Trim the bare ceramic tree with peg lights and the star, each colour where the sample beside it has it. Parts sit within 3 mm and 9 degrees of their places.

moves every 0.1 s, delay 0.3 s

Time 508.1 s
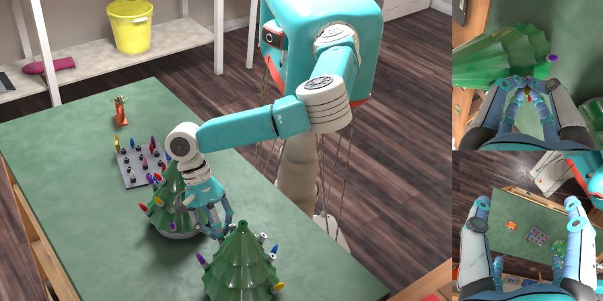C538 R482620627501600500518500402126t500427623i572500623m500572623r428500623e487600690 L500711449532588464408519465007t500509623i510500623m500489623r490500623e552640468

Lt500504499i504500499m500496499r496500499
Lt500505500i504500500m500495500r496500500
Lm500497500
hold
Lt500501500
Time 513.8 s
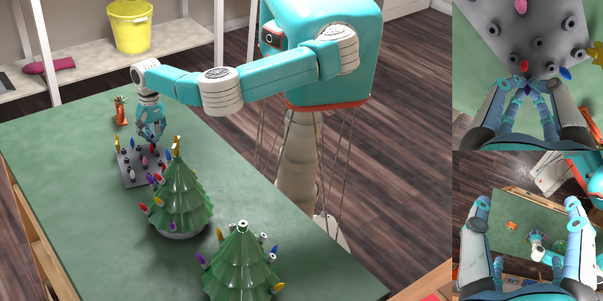C538 R482620627501600500518500402126t500427623i572500623m500572623r428500623e487601690 L453730562500600501417500445007t500510622i510500622m500490622r490500622e502659510

L527472468497501501500
L530473464496501501500
L530475463496501501500
L530477462496501501500
L530478462495501501500
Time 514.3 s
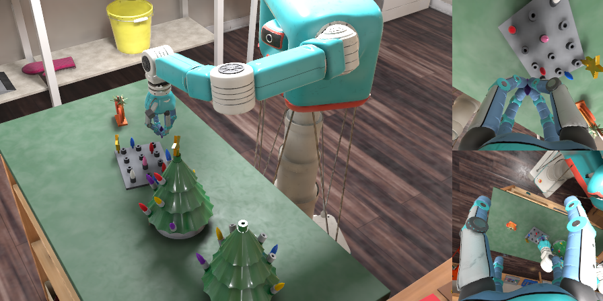C538 R482620627501600500518500402126t500427623i572500623m500572623r428500623e487601690 L463715550497600497416496446007t500510623i510500623m500490622r490500622e509650498

L530480461494501502500
L529481460493501502500e537482475
L529483458493501502500e539481479
L528485458492501502500
L528487457492501502500
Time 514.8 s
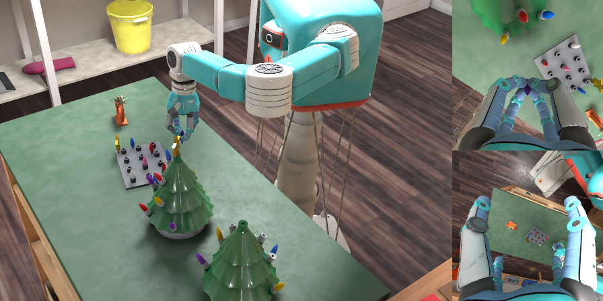C538 R482620627501600500518500402126t500427623i572500623m500572623r428500623e487601690 L478704528493599488416488448007t500510623i510500623m500490622r490500622e526640481

L527488457493502503500
L527491456493502503500
L527493455493501502500
L527494455493501502500
L526496455493501502500
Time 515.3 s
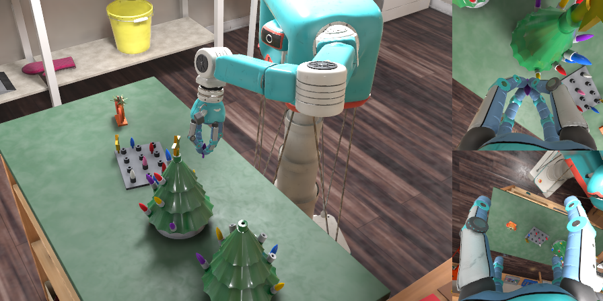C538 R482620627501600500518500402126t500427623i572500623m500572623r428500623e487601690 L493697504488596474415476453007t500510623i510500623m500490622r490500622e550632470

L526499454494501502500
L527502455495501501500
L529505456496501501500
L529508457496500502500
L526511461496500502500
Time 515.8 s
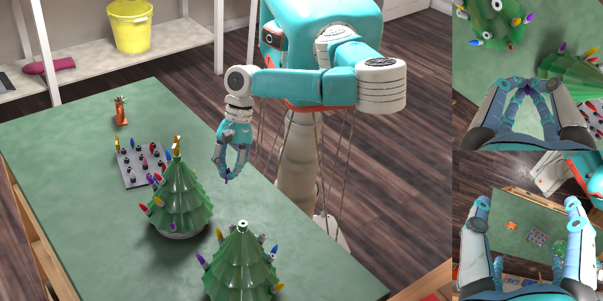C538 R482620627501600500518500402126t500427623i572500623m500572623r428500623e487601690 L507696478483591463415468458007t500510623i510500623m500490622r490500622e577629467

L522514466
L514513476499500500500i484501491r515501492
L506511487499500500500
L502506495
hold
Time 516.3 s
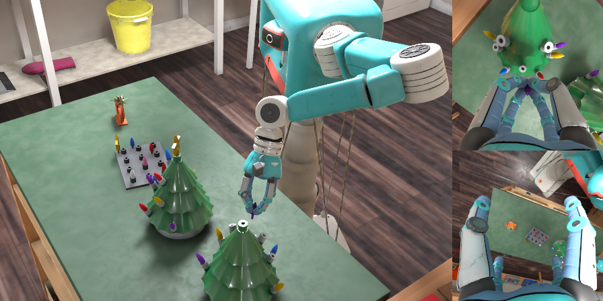C538 R482620627501600500518500402126t500427623i572500623m500572623r428500623e487601690 L520702457481589458416463460007t500510623i510500623m500490622r490500622e596625472

hold
L500501500499501502500
L499504499498501503500
L499506498499501502500
L498507497499501502500
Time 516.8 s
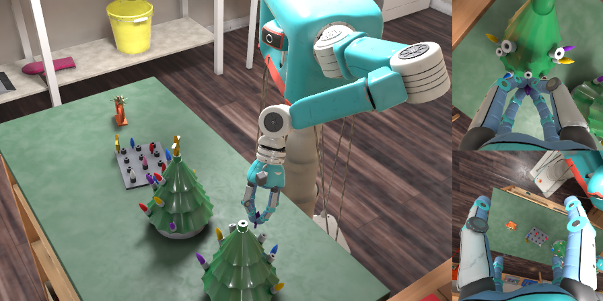C538 R482620627501600500518500402126t500427623i572500623m500572623r428500623e487601690 L521705455481588457416463461007t500510623i510500622m500490622r490500623e597625473

L498506497
L499506497
L500505497
L499504497
L499503498
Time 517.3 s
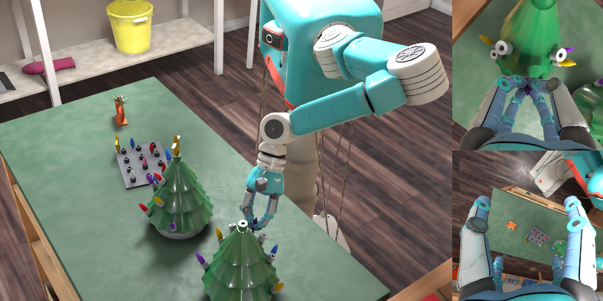C538 R482620627501600500518500402126t500427623i572500623m500572623r428500623e487601690 L520709454477587456417459463007t500510623i510500622m500490622r490500623e595625472

L500501499t500492496i488501494m500511494r512501494
Lt500497499i496500498m500504498r504500498
Lt500501500i501500500m500499500r499500500
Lt500502500i502500500m500498500r498500500
Lt500503500i503500500m500497500r497500500
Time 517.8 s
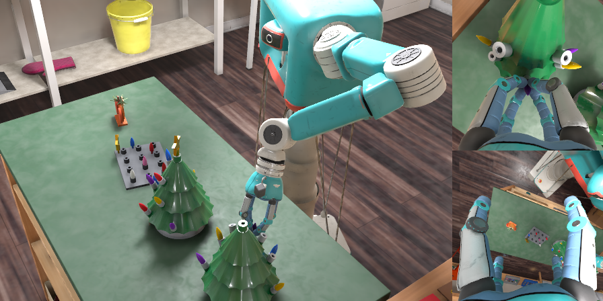C538 R482620627501600500518500402126t500427623i572500623m500572623r428500623e487601690 L519711452477587456417459463007t500510623i510500623m500490622r490500623e594626471

Lt500504500i504500500m500496500r496500500
hold
Lm500498500r497500500
Lt500502500i502500500m500499500
Lm500499500
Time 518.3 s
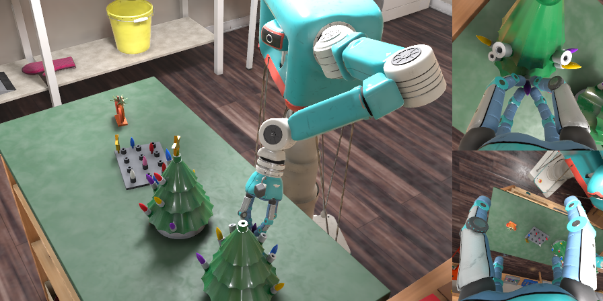C538 R482620627501600500518500402126t500427623i572500623m500572623r428500623e487601690 L519711452477587456417459463015t500514623i514500623m500486623r486500623e594626471

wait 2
L501497501
L502491504
L502484508
L497477514501500499500
L490471520502500499500
L481470528503500498500
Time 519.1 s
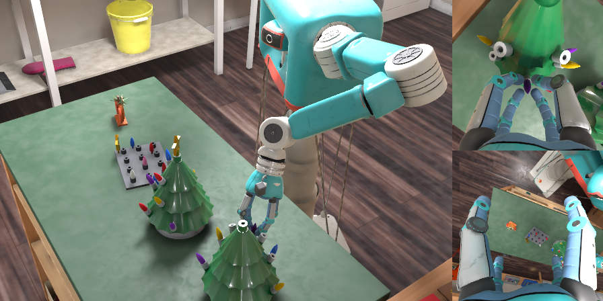C538 R482620627501600500518500402126t500427623i572500623m500572623r428500623e487601690 L520709453477587456417459463020t500517623i516500623m500484623r484500623e595626472

L475472535504500498500
L474477541505500498500
L476482545506500497500
L477488547507500496500
L477492547507499496500e454503495
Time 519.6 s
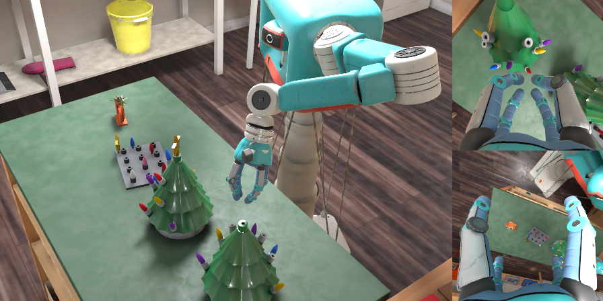C538 R482620627501600500518500402126t500427623i572500623m500572623r428500623e487601690 L512695466479589460416463461020t500517623i516500623m500484623r484500623e591626471

L476495547508499496500e450501500
L475498548509500496500e450502503
L474503547510500496500e450505506
L472506544509500496500e450505510
L470511541509500496500e451509513
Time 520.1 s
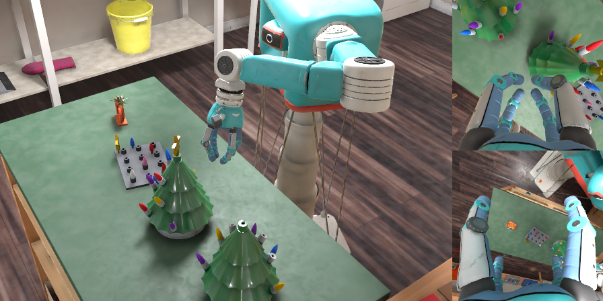C538 R482620627501600500518500402126t500427623i572500623m500572623r428500623e487601690 L499689492485595471414474457020t500517623i516500623m500484623r484500623e568628468

L468515538508500496500
L467522533508500497500
L466528529507500497500
L468533524506500497500
L471537521505500498500
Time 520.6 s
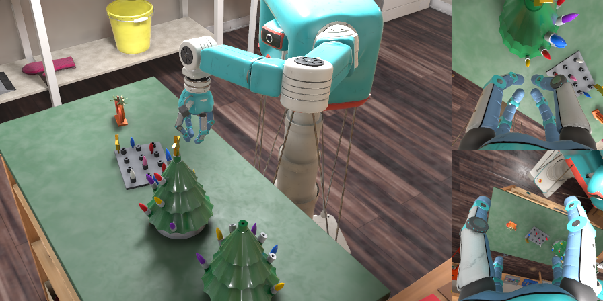C538 R482620627501600500517500402126t500427623i572500623m500572623r428500623e487601690 L484695516494599488412489453020t500517623i516500623m500484623r484500623e540633474

L476538516504500499500
L481536512503500500500
L488527507502500500500
L495517503
L499508501
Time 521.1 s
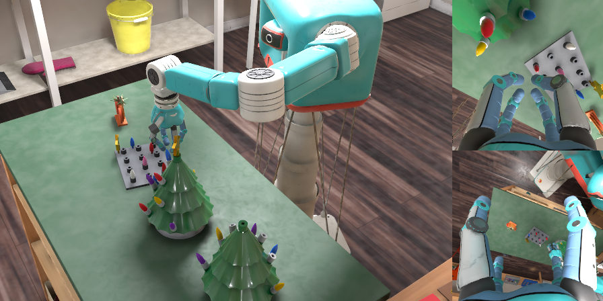C538 R482620627501600500518500402126t500427623i572500623m500572623r428500623e487601690 L467714529500600499412499453020t500517623i516500623m500484623r484500623e522645483

hold
hold
hold
L501505500
L501512500
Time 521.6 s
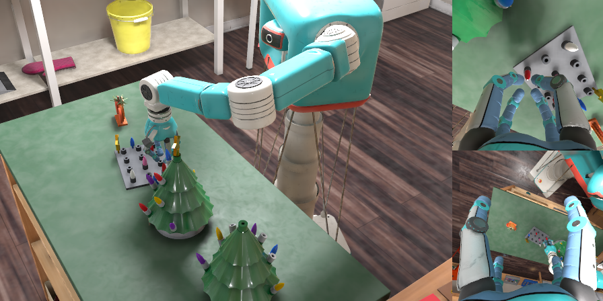C538 R482620627501600500518500402126t500427623i572500623m500572623r428500623e487601690 L463723531500600500412500453020t500517623i516500623m500484623r484500623e518651486

L502517500
L501517501t500496500i496500500m500503500r504500500
L501512500t500495500m500504500r505500500
L501506500t500495500i495500500m500504500r505500500
L500502500t500495500i495500500m500505500r506500500
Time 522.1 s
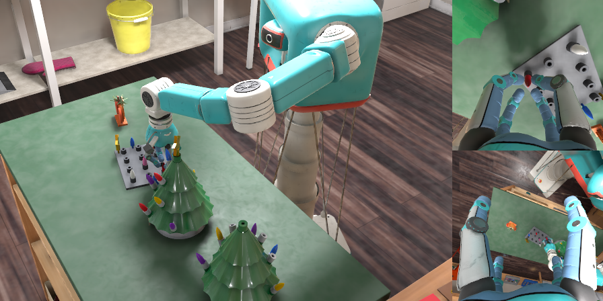C538 R482620627501600500518500402126t500427623i572500623m500572623r428500623e487601690 L464729531500600500412500453020t500517623i516500623m500484623r484500623e518654487

Lt500495500i495500500m500505500r506500500
Lt500500499i497500500m500505500r501500500
Lt500497498i495500497m500504498r506500497
Lt500492495i489500493m500510493r512500492
L501498501t500488493i484500490m500515490r518500489
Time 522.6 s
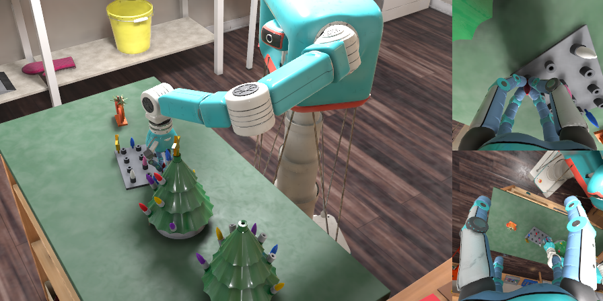C538 R482620627501600500518500402126t500427623i572500623m500572623r428500623e487601690 L463732531500600500412500452009t500511624i512500624m500488624r489500624e518656487

L501489501i484500490
L502478500r516500490
L504467497501500501500e505480494
L508460495500500502500
L512454492500500502500
L516451488500500503500
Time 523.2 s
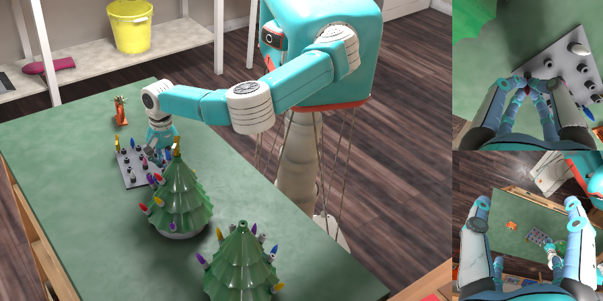C538 R482620627501600500518500402126t500427623i572500623m500572623r428500623e487601690 L464728531500600500412500453007t500510622i510500622m500489622r490500623e518654486

L520452484500500503500
L523455480500500503500
L527461475500500504500
L530466472500500505500
L533471468500500505500
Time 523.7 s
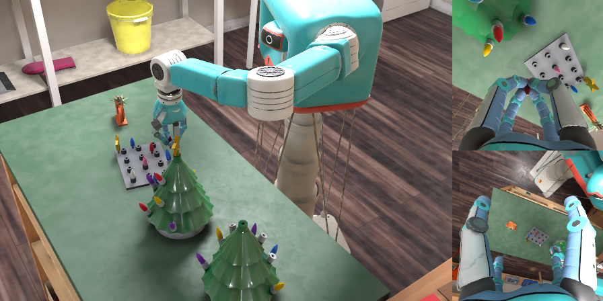C538 R482620627501600500518500402126t500427623i572500623m500572623r428500623e487601690 L470704525495600501412496452007t500510622i510500622m500489622r490500623e529640479

L534475466500500505500
L534481463500500506500e561486489
L534485462500500507500
L535489460499500507500
L534492459499500507500
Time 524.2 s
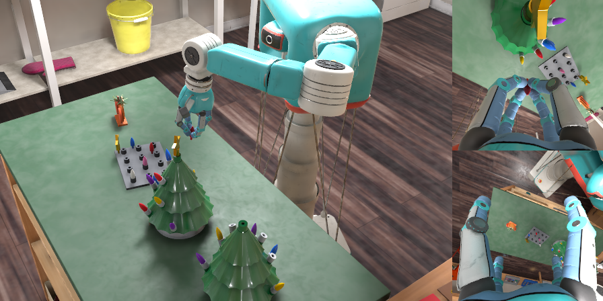C538 R482620627501600500518500402126t500427623i572500623m500572623r428500623e487601690 L486687509485599500413487452007t500510622i510500622m500489622r490500623e555631469

L534495459500500507500
L534498458500500506500
L533501458500500506500
L533503458500500507500e543499519
L532506458499500506500
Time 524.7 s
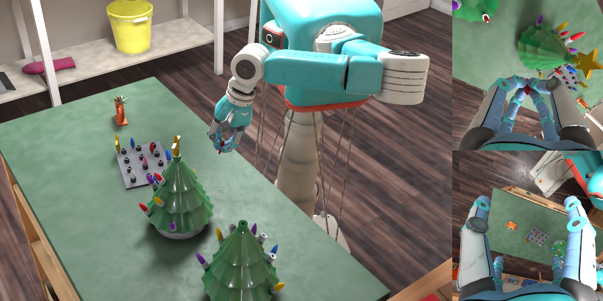C538 R482620627501600500518500402126t500427623i572500623m500572623r428500623e487601690 L504682487472596500416475453007t500510622i510500622m500489622r490500623e590625471

L531509458499500506500
L531513459500500505500
L529516459500500504500
L525521459500501504500
L521525460499501503500e502511497
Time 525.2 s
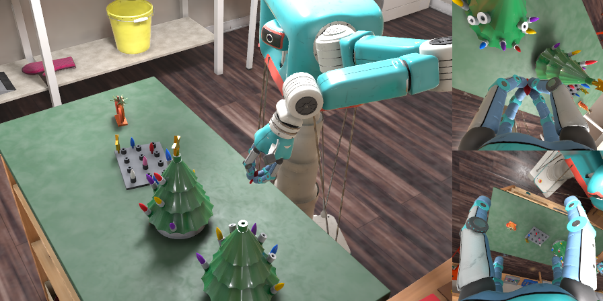C538 R482620627501600500518500402126t500427623i572500623m500572623r428500623e487601690 L521685464460592499419465453007t500510622i510500622m500489622r490500623e612624480

L515527464499500502500
L509528470500500502500
L504523480500500502500
L499515491
L498506498
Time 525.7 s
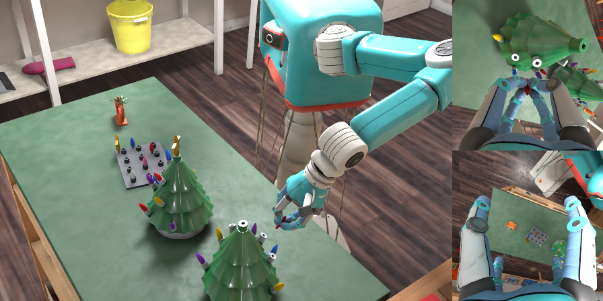C538 R482620627501600500518500402126t500427623i572500623m500572623r428500623e487601690 L533697442454589499422459453007t500510622i510500622m500489622r490500623e616628481

hold
L501499500
hold
hold
L499501500499500501500
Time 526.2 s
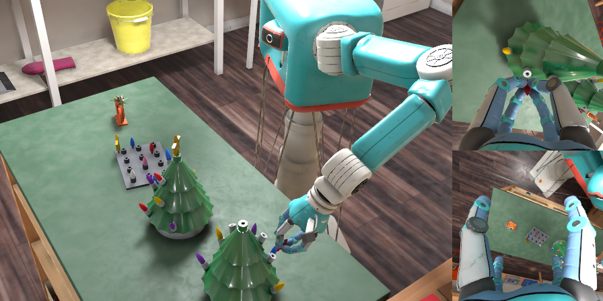C538 R482620627501600500518500402126t500427623i572500623m500572623r428500623e487601690 L534705436453588499422458453007t500510622i510500622m500489622r490500623e612629478

L498504499
L497505499
L496506500
L496506500
L496506500
L497505500
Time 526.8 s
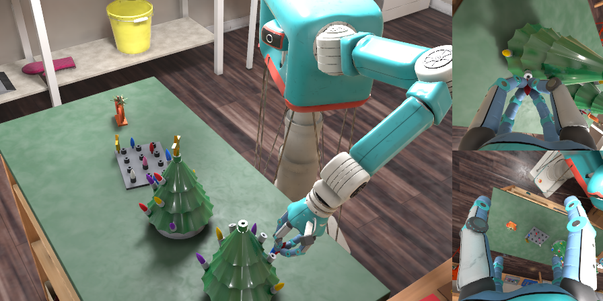C538 R482620627501600500518500402126t500427623i572500623m500572623r428500623e487601690 L533707436452588498423457453007t500510622i510500622m500489622r490500623e611630478

L497505500
L498503500
L499501500t500493496i488501493m500512493r512501493
L500499500500499501500t500498499i496500498m500504498r504500498
Lt500501500i501500500m500499500r499500500
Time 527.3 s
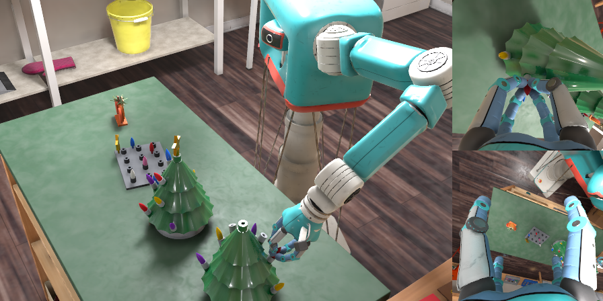C538 R482620627501600500518500402126t500427623i572500623m500572623r428500623e487601690 L530710436452588498423457453007t500510622i510500622m500489622r490500623e608630476

L500499500500500500500t500502500i502500500m500498500r498500500
Lt500503500i503500500m500497500r497500500
Lt500504500i504500500m500496500r496500500
Lr497500500
L501499501m500498500r497500500
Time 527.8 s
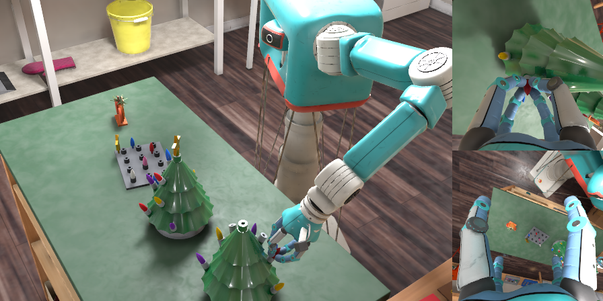C538 R482620627501600500518500402126t500427623i572500623m500572623r428500623e487601690 L530710436452588498423457453011t500512623i512500623m500488623r488500623e608630476

Lt500502500m500499500r498500500
Li501500500r498500500
L501498500m500499500
L505492500
L508484501
L505476508
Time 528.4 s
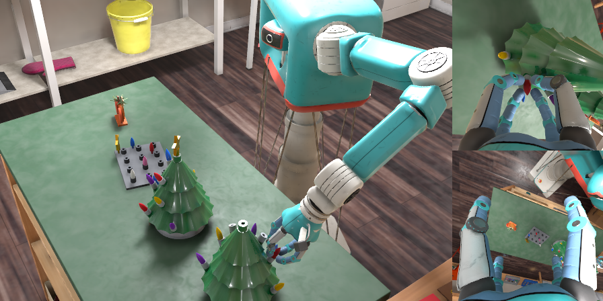C538 R482620627501600500518500402126t500427623i572500623m500572623r428500623e487601690 L530711436452588498423457453018t500516623i516500623m500484623r484500623e608630476

L500470516499501499500e514496510
L491467526499502497500e512495509
L484466533500502497500
L479469538500502497500
L476474541500502497500
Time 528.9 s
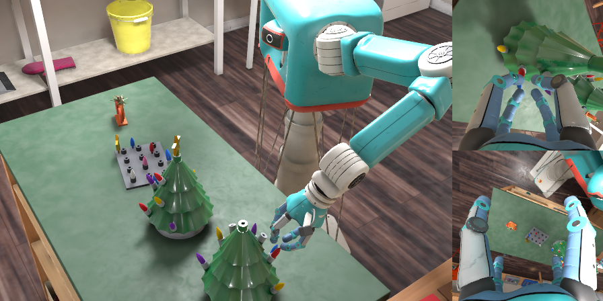C538 R482620627501600500518500402126t500427623i572500623m500572623r428500623e487601690 L532701439452588498423457454019t500517623i516500623m500484623r483500623e613628480

L473479543500503496500
L472483543500503496500
L471488543500503495500e475501486
L470492544500504495500e468504483
L469495544499504494500
